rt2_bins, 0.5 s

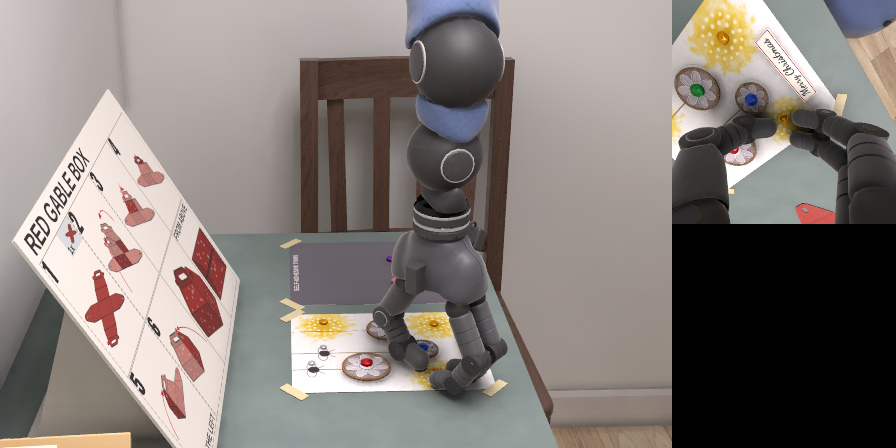R 614 -398 804, -1 0 -100, -9 100 0, 16, tips 0 -20 159, 15 18 160, -15 18 160. Base. Camera 1353 211 1426, -63 -66 -42, -73 69 1

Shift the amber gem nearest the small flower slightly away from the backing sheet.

0 127 128 127 128 128 128 234 128 131 127 128 125 128 128 126 128 128 128 128
